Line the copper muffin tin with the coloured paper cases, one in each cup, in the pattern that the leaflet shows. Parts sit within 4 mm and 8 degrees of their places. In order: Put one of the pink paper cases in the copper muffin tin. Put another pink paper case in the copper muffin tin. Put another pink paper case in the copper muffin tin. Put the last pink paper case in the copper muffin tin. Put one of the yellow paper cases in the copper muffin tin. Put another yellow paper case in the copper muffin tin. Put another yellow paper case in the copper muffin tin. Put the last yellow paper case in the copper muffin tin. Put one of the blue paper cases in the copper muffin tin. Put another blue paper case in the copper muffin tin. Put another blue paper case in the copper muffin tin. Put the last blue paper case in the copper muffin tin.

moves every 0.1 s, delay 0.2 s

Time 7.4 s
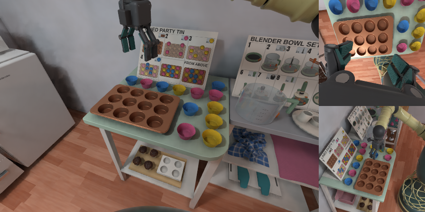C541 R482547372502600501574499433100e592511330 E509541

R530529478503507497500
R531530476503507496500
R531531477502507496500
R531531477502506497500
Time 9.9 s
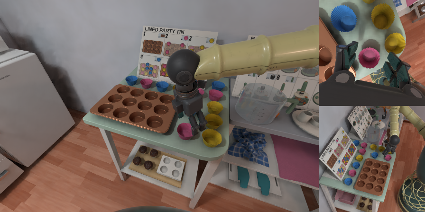C541 R528598339524597511543500410080e630519313 E509541

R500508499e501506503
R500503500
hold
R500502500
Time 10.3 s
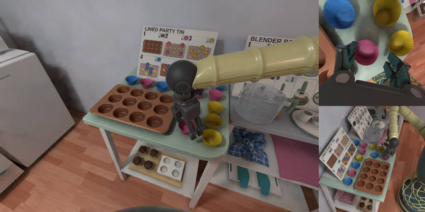C541 R528604339523597511543500410081e630522315 E509541

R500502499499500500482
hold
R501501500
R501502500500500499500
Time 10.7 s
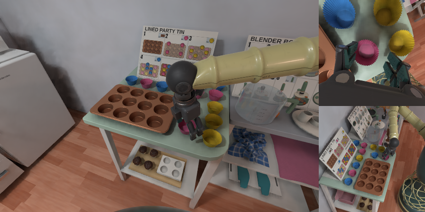C541 R527604339523597511543500410080e630523315 E509541

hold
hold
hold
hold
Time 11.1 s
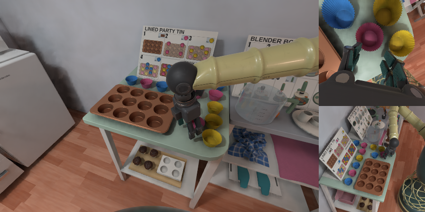C541 R528605339523597511543500410062e630523315 E509541

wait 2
R500497500500504500510
R500494500500508500518
R500490499500512500500
R500487500500515500500
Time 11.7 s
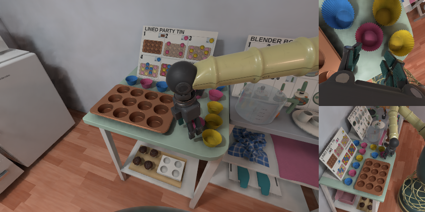C541 R528604339523597511541500409064e630522315 E509541

R503485502500517500500
R507486505500518500500
R511491508500518500500
R514498510499518500500
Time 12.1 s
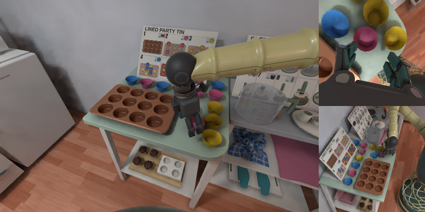C541 R528599339525597505520500402080e629518313 E509541

R515502511499517500500e508505496
R515503511500517500500e508506497
R513503509500516499500e506503497
R510503507500515499500
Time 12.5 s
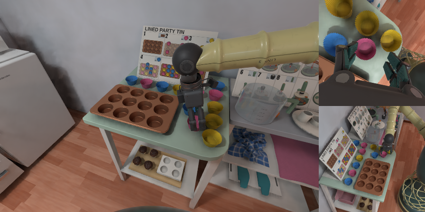C541 R534597344525597498493499400080e632518310 E509541

R506502505501512500500
R503501503501508500500
R501500501500504500500
R500500501
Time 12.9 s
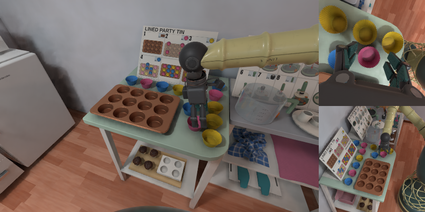C541 R539599347524597492470500405080e634519309 E509541

R500500500
hold
hold
hold
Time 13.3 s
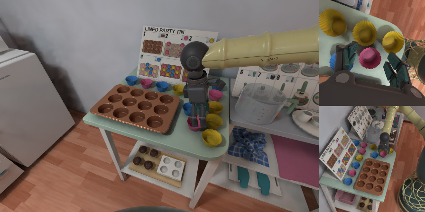C541 R539599347524597491467500406080e634519309 E509541

R500505499
R500511499
R500513500
R500511500
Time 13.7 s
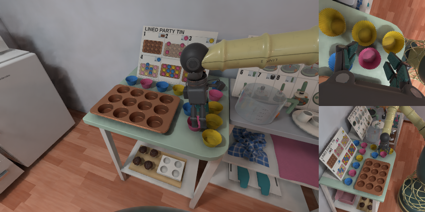C541 R539600347524597491467500406080e634519309 E509541

R500507500
R500504500
hold
hold
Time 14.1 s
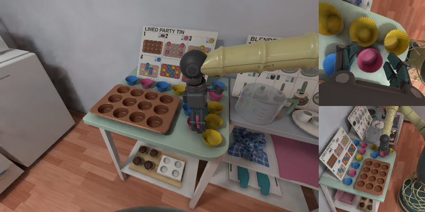C541 R539605347524597491467500406080e634521310 E509541

R499499500500500500482
hold
hold
hold
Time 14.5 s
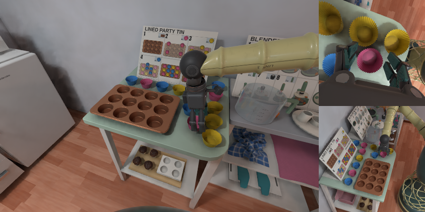C541 R539605347524597491467500406075e634521310 E509541

hold
R500501500500500499497
hold
hold
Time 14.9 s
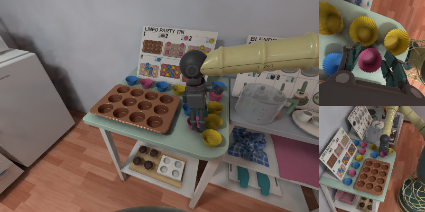C541 R539605347524597491467500406063e634521310 E509541

hold
hold
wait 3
R500493500500497500500
R500486500500492500500
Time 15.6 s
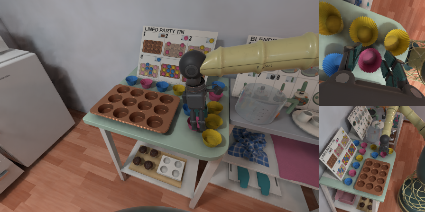C541 R539605347525596491467500406062e634521311 E509541

R497477500500488500500e501494495
R491471500500485500500e496492498
R476474502500483500500
R460481503500482500500
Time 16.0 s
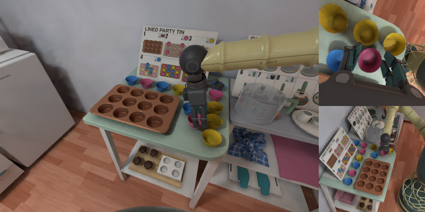C541 R539599347525597494477500403062e634519309 E509541

R452491504500482500500
R451498504500482500500
R451501504500482500500e459499527
R452503503500483500500e461502525
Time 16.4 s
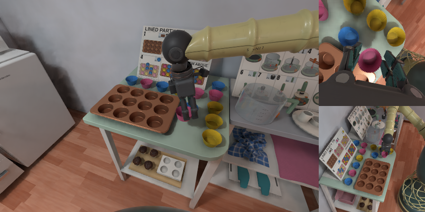C541 R524590348526597501504500400062e623514315 E509541

R459504503500484501500
R469505502500485501500
R480505501500488501500
R488505501500492500500
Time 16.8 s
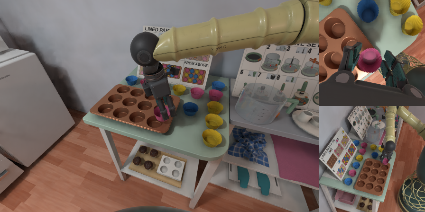C541 R506591350526596507528499404062e606513326 E509541

R494503501501496500500
R498501500
R500500499500500501500
R500500500
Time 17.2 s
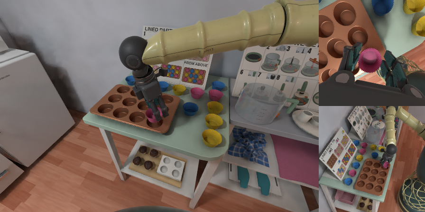C541 R497593350524596511543500410062e600514329 E509541

hold
hold
R500505500
R501510501
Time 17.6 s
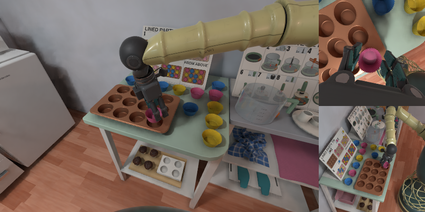C541 R497593350523597511543500410062e600515329 E509541

R501516501
R500519500
R500517500
R500513500500499500500
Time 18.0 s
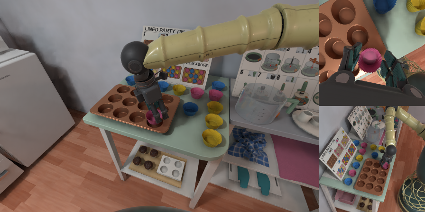C541 R497597351523597511543500410062e600516330 E509541

R500507499
R500503499500500500510
hold
hold
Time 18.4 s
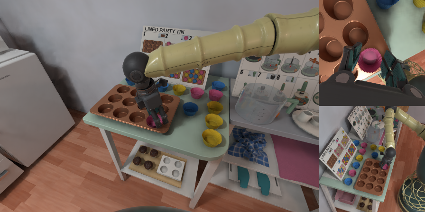C541 R497603351523597511543500410062e600519331 E509541

hold
hold
hold
R500493500
R502486502500500500508e503497497
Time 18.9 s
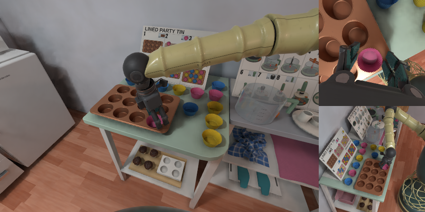C541 R498603351523597511543500410072e600519332 E509541

R511483508e512498493
R523485515e522500489
R536490522e531505487
R543496527
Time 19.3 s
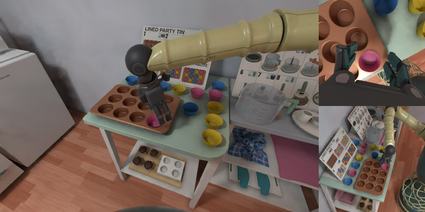C541 R501598353523597511543500410080e603518330 E509541

R546499529
R546500529
R546499529
R546500529
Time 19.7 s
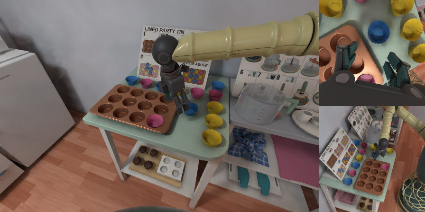C541 R517596363523597511543500410080e618521323 E509541

R545500529e526512486
R545499529e524512486
R546499529e522510486
R546500529e520510487
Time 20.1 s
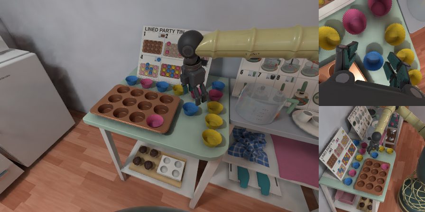C541 R540596378523597510543500410080e631526316 E509541

R545500529501500499500e518511489
R543501528e515509490
R537503524
R528505518
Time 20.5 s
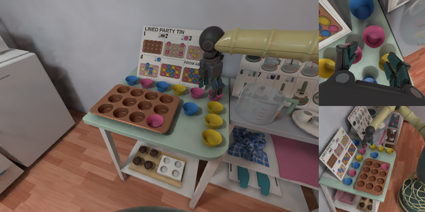C541 R558596389523597510543499410080e640531311 E509541

R518505512
R510504507
R504503503
hold
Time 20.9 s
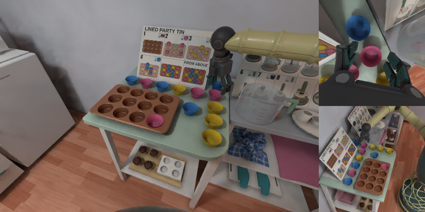C541 R572598398523597511543500410080e644534308 E509541

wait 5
R499499500
hold
R499500500
hold
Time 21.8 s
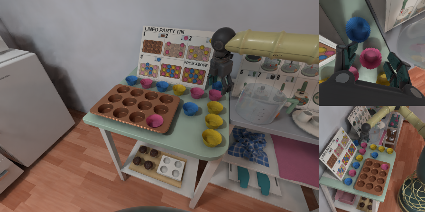C541 R573599398523597511543500410080e644534308 E509541

R500501500
R500505499
R501510497
R501512498
R500512499
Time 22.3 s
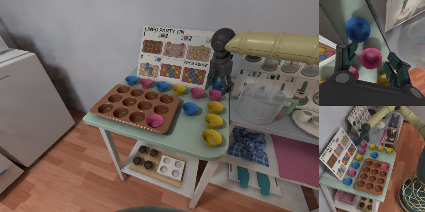C541 R573600398523597511543500410080e645535308 E509541

R500508500
R500503500
hold
R499500500500500500482
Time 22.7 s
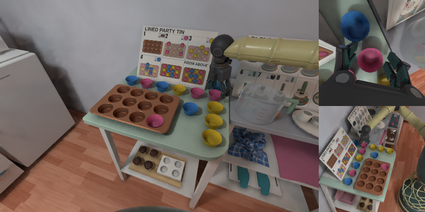C541 R573605398524597511543500410080e645536308 E509541

hold
hold
hold
hold
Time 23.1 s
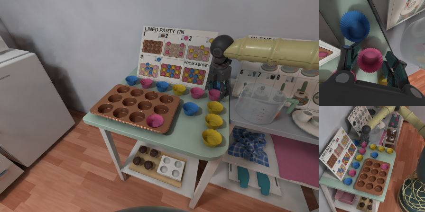C541 R573605398524597511543500410068e645536308 E509541

hold
hold
hold
hold
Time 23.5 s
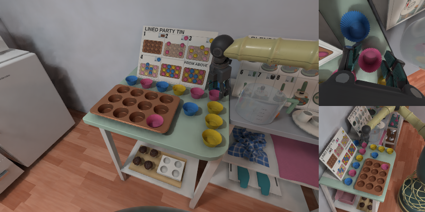C541 R573605398523597511543500410063e645536308 E509541

hold
R500494500
R499486500
R497476499
R491471498e495490500
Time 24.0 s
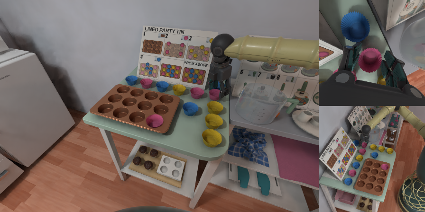C541 R573603398523597511543500410063e645536308 E509541

R476474496
R462481494
R453489492
R451497491
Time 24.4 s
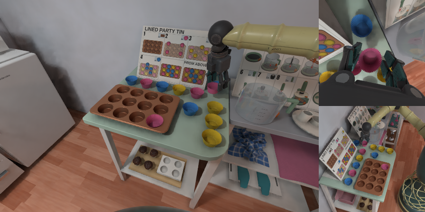C541 R566592397523597511543500410063e642531309 E509541

R451500492e474494520
R451500492
R451500492
R451500492
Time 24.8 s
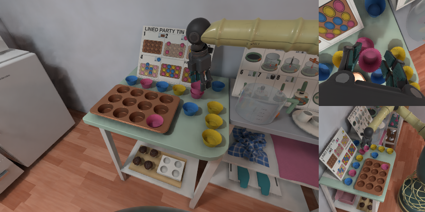C541 R547590393524597511543500410063e631526317 E509541

R451501492
R453502492
R461504493e474500515
R470505494e480503512
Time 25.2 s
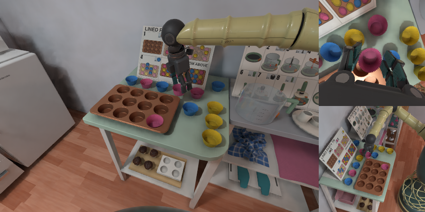C541 R523591389524596511543500410063e616523325 E509541

R481506496
R488505498
hold
R498501500
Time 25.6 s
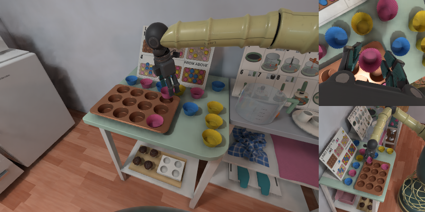C541 R511593387524596511543500410063e606523331 E509541

hold
hold
hold
hold
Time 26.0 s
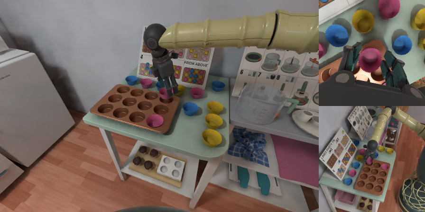C541 R510593387524597511543500410063e605523331 E509541

hold
R501505500
R501510500
R501516500
R500519500
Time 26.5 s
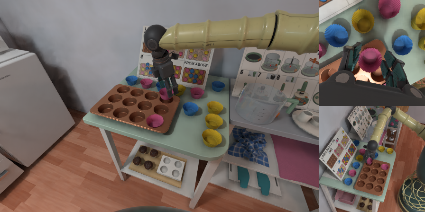C541 R510594387524597511543500410063e605523332 E509541

R499517500
R500512500
R500507500
R500503500500500500509
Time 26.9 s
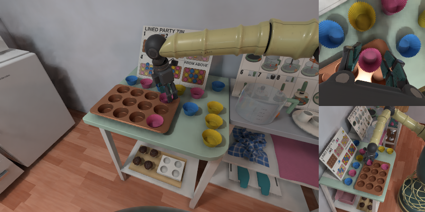C541 R510602387524597511543500410063e605526333 E509541

hold
hold
hold
hold
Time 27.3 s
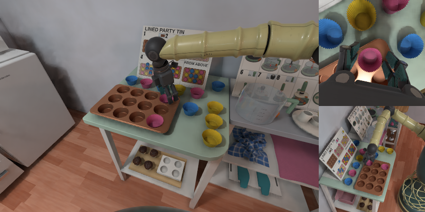C541 R510604387524597511543500410072e605527333 E509541

hold
R500494499
R501488500500500500508
R509484503
R519484507
R531489512
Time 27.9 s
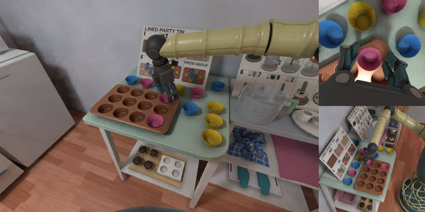C541 R511601387524597511543500410074e605526333 E509541

R539495515e527506488
R542499516
R543500516
R542501516
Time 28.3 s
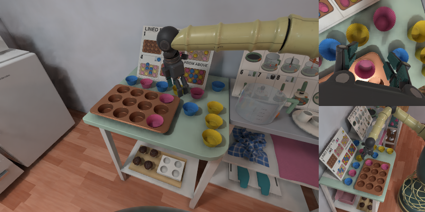C541 R523596392523597511543500410080e614526328 E509541

R540502515
R533503513
R526504510
R517504506
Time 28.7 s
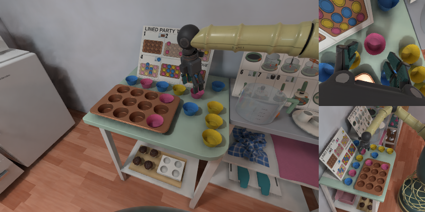C541 R542597399523597511543500410080e625529322 E509541

R510504504
hold
R500501500
hold
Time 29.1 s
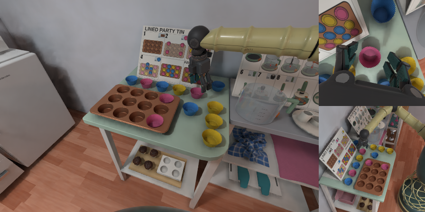C541 R551598402523597511543500410080e629530320 E509541

R500500500
hold
hold
R500505500
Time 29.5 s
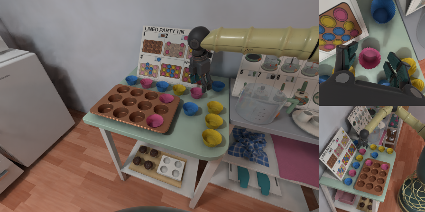C541 R551599402523597511543500410080e629531320 E509541

R500510500
R500513500e503509502
R500512500
R500508500
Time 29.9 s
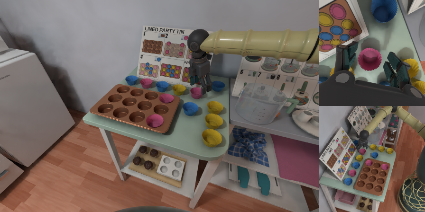C541 R551601403524597511543500410080e629532321 E509541

R499503500
hold
R500500500500500500482
hold
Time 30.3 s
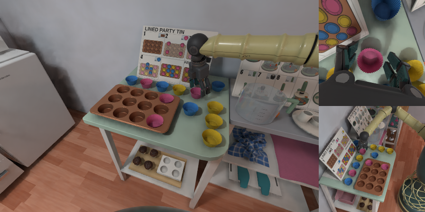C541 R551605403524597511543500410080e630534321 E509541

hold
hold
hold
hold
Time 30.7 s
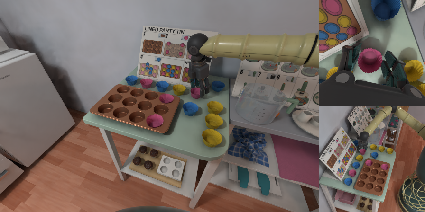C541 R551605403524597511543500410064e630534321 E509541

hold
hold
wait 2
R500493500
R499485500
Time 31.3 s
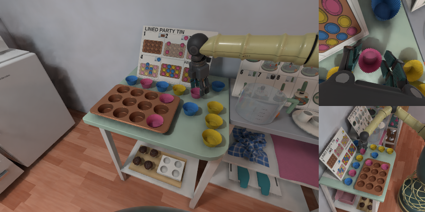C541 R551605403523597511543500410062e630534321 E509541

R495474500
R488469500
R471474501
R455483502
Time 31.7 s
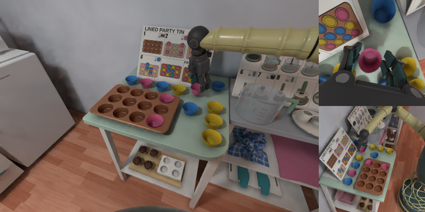C541 R550596403523597511543500410062e629531321 E509541

R446492503e462494522
R445497503
R446500503
R445500503
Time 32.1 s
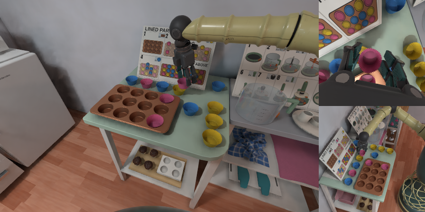C541 R530590404524597511543499410062e616526327 E509541

R444500502
R445500502
R446500502
R445500503e455504514
